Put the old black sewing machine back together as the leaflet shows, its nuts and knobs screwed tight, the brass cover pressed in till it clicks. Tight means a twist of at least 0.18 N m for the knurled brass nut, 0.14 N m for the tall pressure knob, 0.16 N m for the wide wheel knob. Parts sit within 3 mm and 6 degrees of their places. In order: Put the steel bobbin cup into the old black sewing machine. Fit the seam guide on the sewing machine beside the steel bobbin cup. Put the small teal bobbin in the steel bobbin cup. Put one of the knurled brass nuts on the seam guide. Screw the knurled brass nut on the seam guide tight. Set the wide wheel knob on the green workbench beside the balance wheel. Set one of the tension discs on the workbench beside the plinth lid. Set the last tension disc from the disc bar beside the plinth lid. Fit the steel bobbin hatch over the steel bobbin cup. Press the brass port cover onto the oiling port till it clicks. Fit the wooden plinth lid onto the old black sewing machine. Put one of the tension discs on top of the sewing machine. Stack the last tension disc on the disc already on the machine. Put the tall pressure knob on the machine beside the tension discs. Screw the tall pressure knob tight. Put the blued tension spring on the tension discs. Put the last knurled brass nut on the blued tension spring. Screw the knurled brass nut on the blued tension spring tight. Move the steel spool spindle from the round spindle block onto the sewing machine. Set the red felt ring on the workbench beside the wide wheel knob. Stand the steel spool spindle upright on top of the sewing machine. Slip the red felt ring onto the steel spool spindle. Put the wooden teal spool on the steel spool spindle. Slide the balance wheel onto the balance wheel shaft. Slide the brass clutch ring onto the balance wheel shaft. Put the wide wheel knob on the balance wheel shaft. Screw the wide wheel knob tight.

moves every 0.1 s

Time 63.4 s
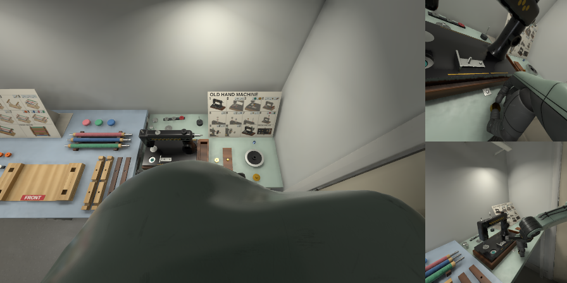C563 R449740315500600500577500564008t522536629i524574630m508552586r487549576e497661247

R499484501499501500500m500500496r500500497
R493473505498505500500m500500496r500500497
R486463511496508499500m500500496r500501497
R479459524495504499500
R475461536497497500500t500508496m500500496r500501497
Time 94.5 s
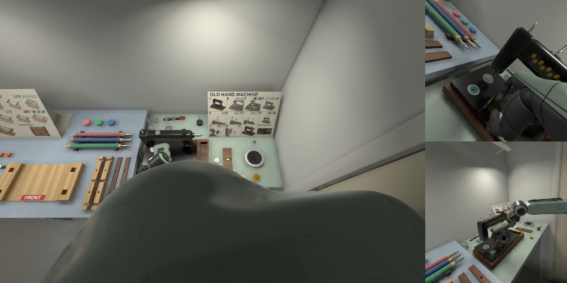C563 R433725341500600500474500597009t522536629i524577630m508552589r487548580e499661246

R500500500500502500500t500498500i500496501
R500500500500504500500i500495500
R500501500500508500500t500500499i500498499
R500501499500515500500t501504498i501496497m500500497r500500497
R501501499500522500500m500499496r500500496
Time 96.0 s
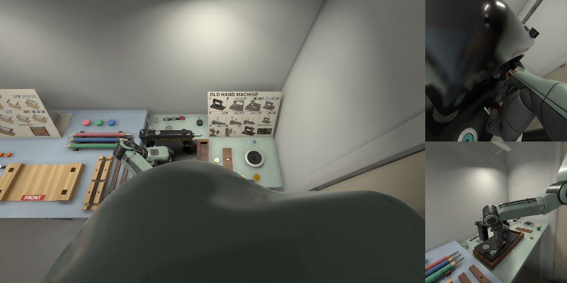C563 R434725340500600500595500530009t523536628i524575631m508553576r487550569e469653271

Rm500501499r500502499
R501500499499501500500
hold
hold
R500500500500500500500
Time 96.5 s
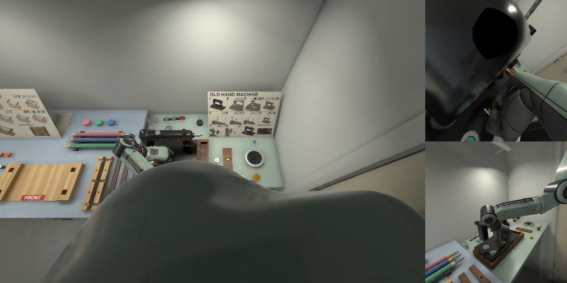C563 R434725340500600500598500521009t524536629i524574631m508554575r487552568e467652273

hold
hold
hold
R500500500500500500500
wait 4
R500500500500498500500t499504499i501496498
R500500499500497500500t499500500i500499500
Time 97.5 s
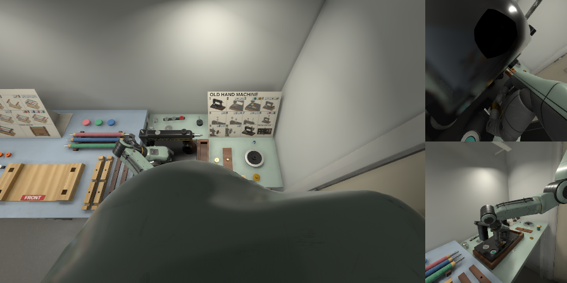C563 R434725340500600500598500522009t523536629i524574631m508554575r487552568e467652273

R501500499500494500500t500499500i500501500
R500501500500489500500
R500501501501476501500t501498500i500502500
R500500500500462501500t500497500i499505500m500499503r500499503
R501499500500457500500
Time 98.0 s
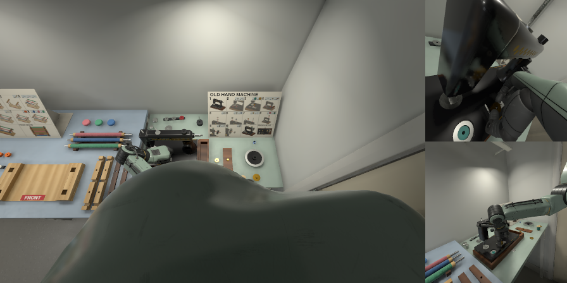C563 R434725340500600499583501556013t524534629i523577631m508554576r487552568e476656265

R500499500501457500500m500499504r500499503
R500500500501459501500t499501500m500499506r500498505
R500500501501463501500i500500499m500500507r500499506
R499500501501465501500m500500507r500499506
R499500500501467501500m500500505r500499504
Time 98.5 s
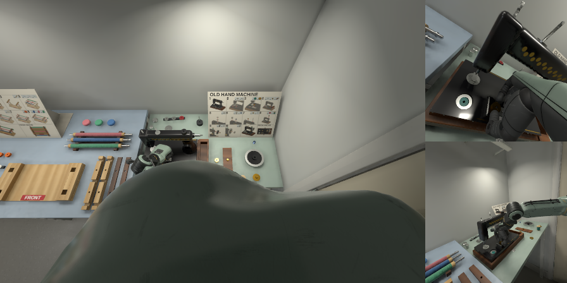C563 R433725341501600499522501598014t523533629i523580630m508553586r487550576e493660251

R500500500501471501500m500500503r500499503
R500499501501473501500m500500502
R500499501501474501500
R500500500500482501500
R500500501500493501500
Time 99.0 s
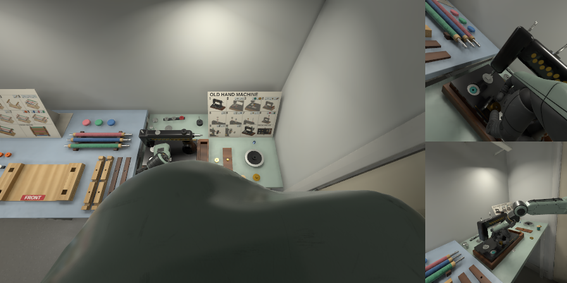C563 R433725341500600500474500597013t523534629i523580630m508552589r487549579e499661246

hold
R500500500
hold
Rt500504500i501496500
R501500500500501500500i501495500
R501500500500502499500t500504500
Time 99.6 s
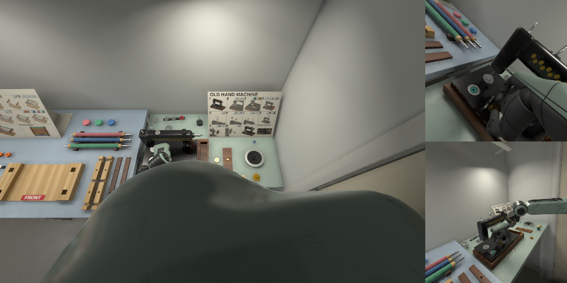C563 R433725341500600500474500596009t523536629i524576630m508552589r487549579e499661245

R500500500500503499500t499498500i500495500
R499500500500505500500t500498500i500499500
R500501500500508500500t500501498i500497498m500500499r500500499
R501500499500515500500t501505498i501495497m500499496r500500496
R501500499500522500500t501506498i501494497
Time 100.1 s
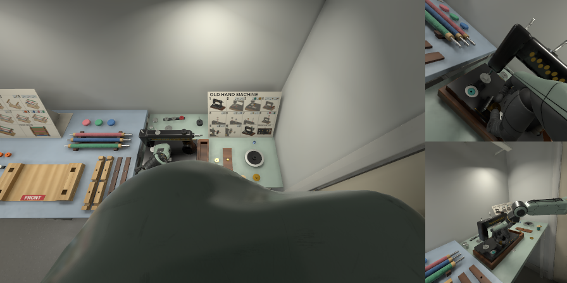C563 R433725341500600500485500599009t522536628i524575630m508552589r487549579e498661247

R500500500500526500500t500505498m500500496r500500496
R500500500500528500500m500500496r500500497
R500500500500532500500m500500496r500500497
R501500500500535500500t500507498i501492497m500500496r500501497
R501500500499537500500m500500496r500501497
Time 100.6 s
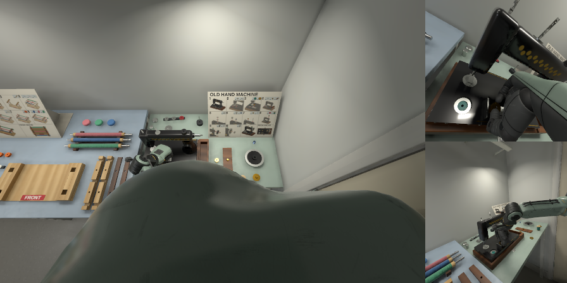C563 R434725341499600501545500589008t523536628i524575631m508552581r487549572e488660255

R500500499499540500500
R500501499499542499500m500501497r500501497
R501501499499544499500
R501501499500542500500
R501500499500527499500m500501499r500501499
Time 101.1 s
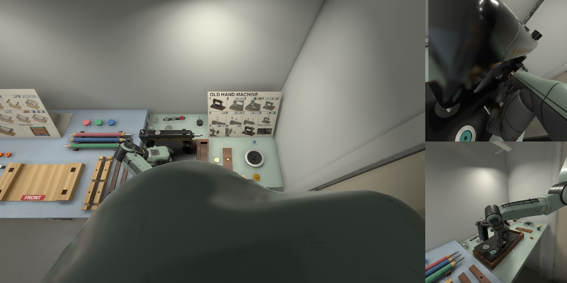C563 R434725340500600500593500537008t523536629i524575631m508553577r487550568e470653271

R501500500499510499500
hold
hold
R501501500500498501500t500504499i501496498
R501501500500497501500t500501500i500499500
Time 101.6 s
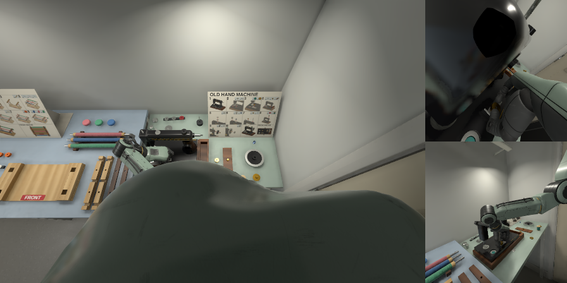C563 R434725340500600500598500522009t523536629i524574631m508554576r487551568e468652273

R501500500500494500500t500499500i500501500
R500501500500489500500
R500501500500475500500t500499500i500502500
R500500500500461500500t500498500i500502500
R500499500500456501500t500497500i500504500m500500501r500500501
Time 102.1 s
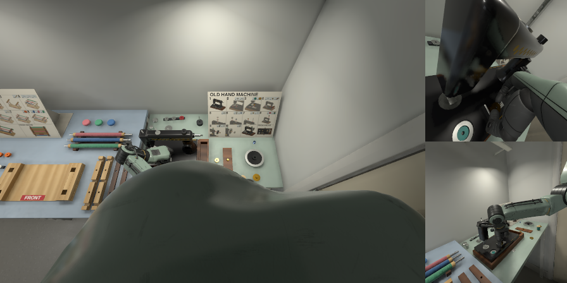C563 R434725340500600499583500555011t523535629i524576631m508554576r487551568e476656265

R500500500501457501500t499497500
R499500501501459501500t499499500i499502500m500499506r500498505
R499499501501462501500t499501500m500498509r500497508
R499499501501464501500m500499509r500498508
R499499501501467501500m500500506r500499506
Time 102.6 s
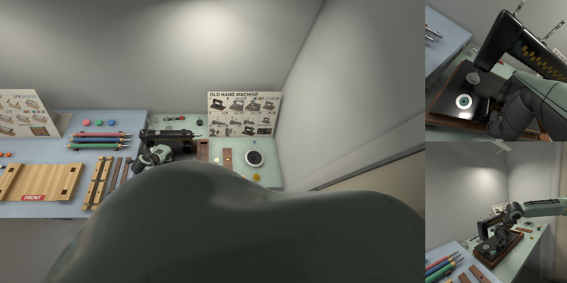C563 R433726340501600499523501597013t522533629i523579631m508552585r487548576e493660251

R500499500501470501500m500501504
R500499500501472501500r500500502
R499499501501474501500
R500499501501482501500
R500499501501493501500
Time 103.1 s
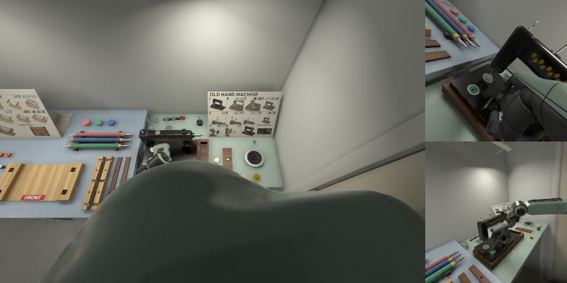C563 R433725341500600500475500597013t522533629i523579631m508553589r487548579e499661246

hold
hold
Ri500499499
R500500500500501500500t500504500i501495499
R500500500500502500500t500505500i501495500
R500500501500503500500i501495500
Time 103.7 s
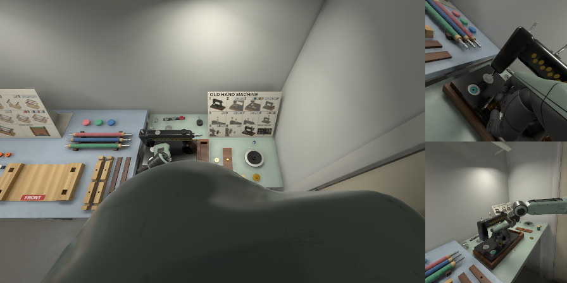C563 R433725341500600500475500597010t522535629i524576630m508553589r487548579e499661246

R500500501499506500500i500498500
R500500500500509500500t500500499i500498499
R500500500500516500500t500502498i500497498m500500497r500500497
R501500500500524500500t501502498i501496498m500499496r500500496
R501500500500527500500t501504499i501494498m500500496
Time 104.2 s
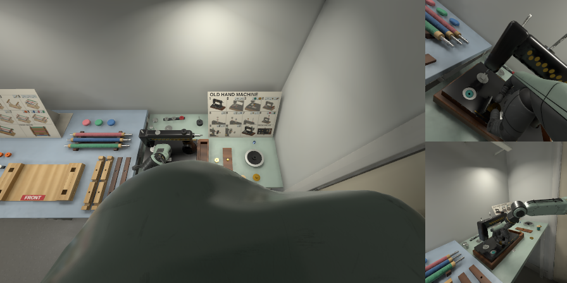C563 R433725341499600500501500600008t522536628i524574631m508553587r487548577e497661248

R501500500500529499500t500505499m500500496r500500497
R500500500500533499500t500506498i501493497m500500496r500500497
R500501499500536500500t500507497m500500496r500500497
R500501499499538500500t500508497i501492496m500500496r500501497
R500501499499541500500m500500496r500501497
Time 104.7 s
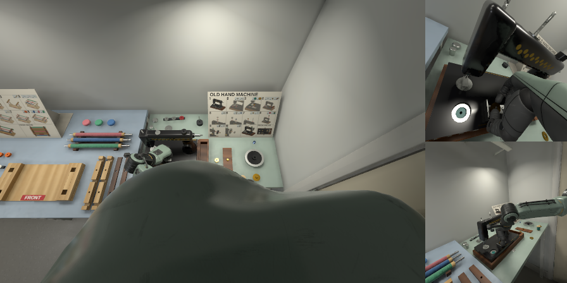C563 R433725341499600500561500579008t523536629i524574631m508553580r487549572e484659258

R501501499499543500500
R501501499499543499500m500501497r500501497
R500500499499538499500
R501500500499522500500
R501500500500507500500r500502499
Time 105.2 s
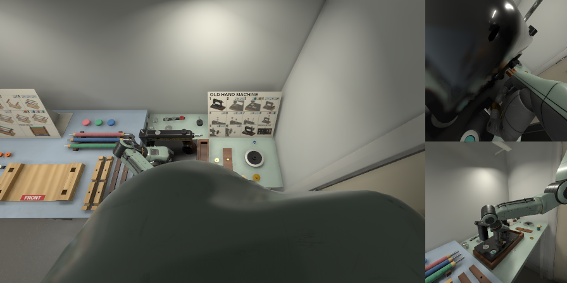C563 R434725340500600500597500524008t523536629i524574631m508554576r487550568e468652273

hold
hold
R500500500500500500500
hold
hold
hold
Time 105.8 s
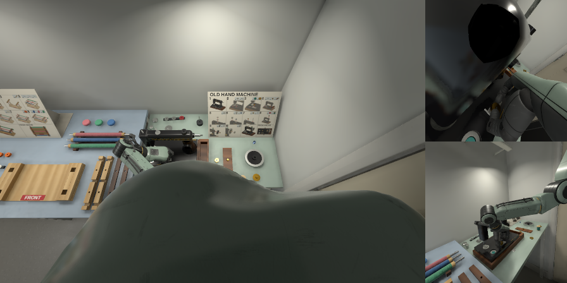C563 R434725340500600500598500521008t523536629i524574631m508554576r487552567e467652273

R501500500500498500500t500506498i501494497
R501500500500496500500t500502499i500498499
R500500500500494500500t500499500i500501500
R500500500500490500500
R500501500500476500500t500498500i500502500
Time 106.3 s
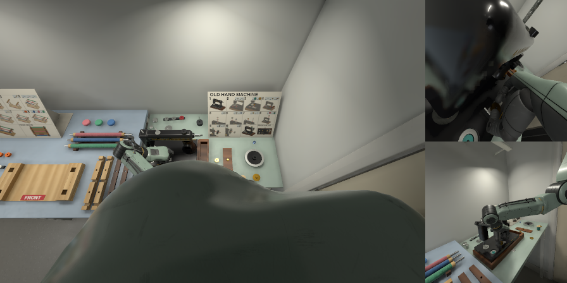C563 R434725340500600500595500530009t523535629i524574631m508554576r487552567e469653271

R500501500500462500500t500498500i500503500m500499502r500499502
R500500500500456501500t499497500i499505500m500499504r500498504
R500499500500457501500
R500499501501459500500m500500503r500499503
R500500501501462501500t500501500m500500506r500499505
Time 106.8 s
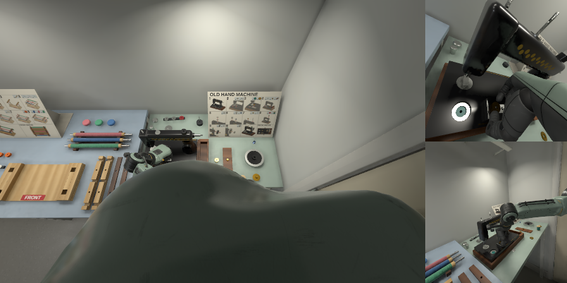C563 R433725341501600499548501588015t522532629i523580631m508553580r487550571e487660256

R500500500501464501500m500500507r500499506
R499499500501467501500i500499499m500500506r500499505
R499500500501471501500m500500504r500499504
R500500501501473501500
R500499501501474501500
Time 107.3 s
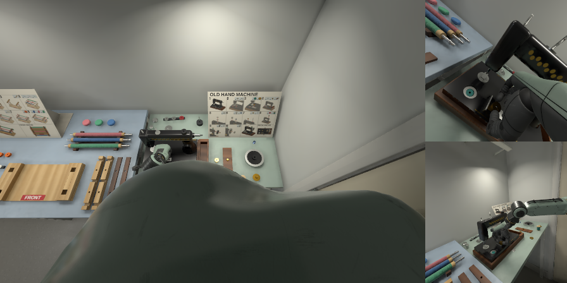C563 R433725341501600500489501599013t522533629i523579630m508552589r487548579e497661247

R500499501501482501500
R500499501500493501500m499500501
R500500500
hold
hold
Rt500504500i500496500
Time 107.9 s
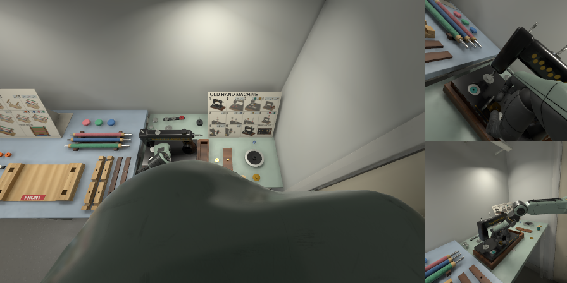C563 R433725341500600500473500596013t522534629i523579630m507552590r487548579e499661246

R500501500500501500500t500505500
R500501500500502500500i501495500
R500500500500503500500t500498500i501495500
R500500501500505500500t500497500i500495500
R500501500500508500500t500500499i500499499
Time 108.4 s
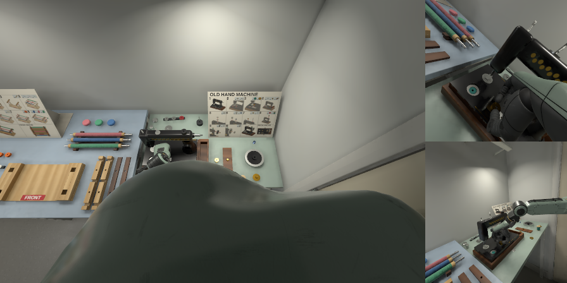C563 R433725341500600500478500598009t522535629i524574631m507552590r487548579e499661246

R500501499500515500500t501504498i501497497m501500497r500501497
R501500499500522500500t501507498i501495497m501500496r500500496
R500500500500526500500i501493497m500500496
R500500500500528500500t500506498i501492497m500500496r500500497
R500500500500532500500m500500496r500500497
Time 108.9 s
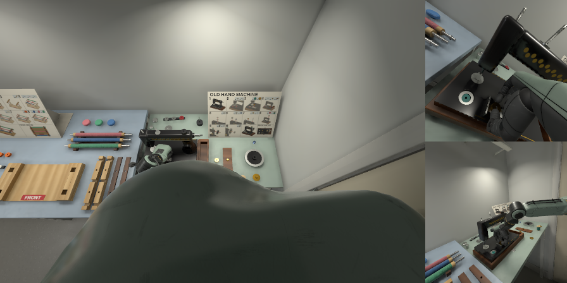C563 R433725341499600500519500598008t522536628i524574631m508552585r487548575e494661250

R500500500500535499500m500500496r500500497
R500501500499537499500m500500496r500501497
R500501500499540500500m500500496r500501497
R500501499499542500500
R500501499499544500500t500507497m500501497r500501497
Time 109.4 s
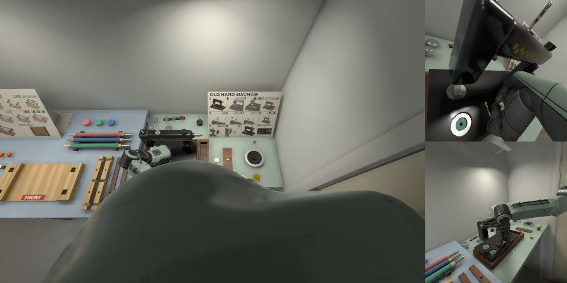C563 R433725341499600501581500559008t523536628i524574631m508552578r487549570e477657264

R500501499499543500500
R500500500499528499500
Rm500501499r500502499
hold
hold
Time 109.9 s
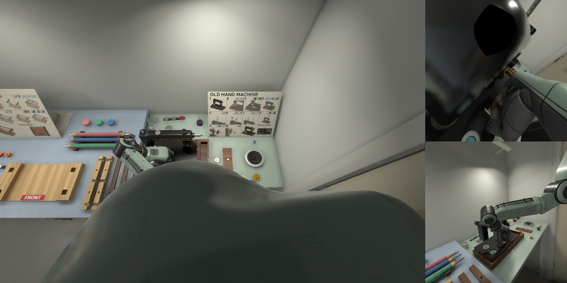C563 R434725341500600500598500521009t522536628i524574631m508554576r487552567e468652273

Rt500504499i501496498
R500500500500498500500t500501500i500499500r500499500
R500500500500494500500t500499500i500501500
R500501500500489500500
R500501500500476501500t500498500i500502500
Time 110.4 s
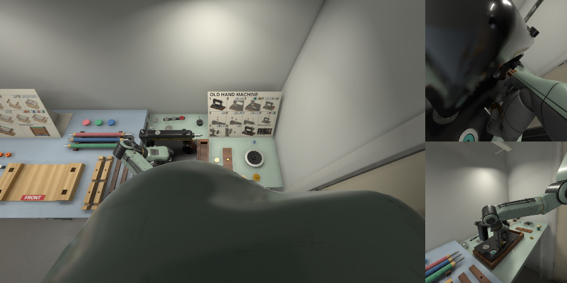C563 R433725341500600500595500530010t522536628i524575631m508554576r487551567e469653271

R500500500500462501500t500498500i500502500
R501500500501457500500t500496500i500503500
R501500500501457500500
R500500500501459500500t500499500i499503499m500499506r500498505
R500500500501462501500t500501500m500499507r500497508
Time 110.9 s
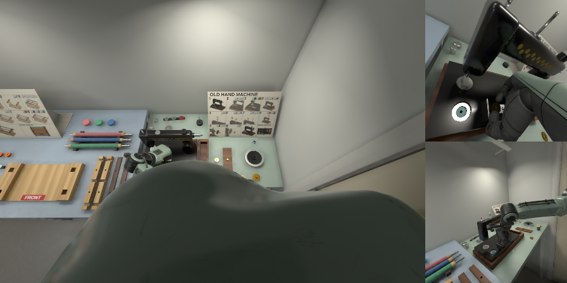C563 R433726341500600499548500588015t522532628i524579631m508554577r487550569e487660256

R499500500501465501500i500501500m500500507r500498509
R499500501501467501500m500500507r500500506
R500500500501471501500m500499506r500500504
R500499500501474501500m500499505
R500499501501475501500
